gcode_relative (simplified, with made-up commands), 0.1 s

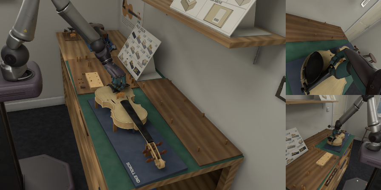R 515 -127 137, 0 0 -100, 62 -79 0, 14, tips 14 32 124, 24 61 126, 7 62 126, -10 40 66, -21 39 60. Base. Camera 150 -1194 775, 37 77 -52, 92 -39 8

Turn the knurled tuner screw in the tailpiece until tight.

G91 G1 X-0.2 Y-0.2 Z-0.6 A0.0 B-0.1 C10.1 S13.9
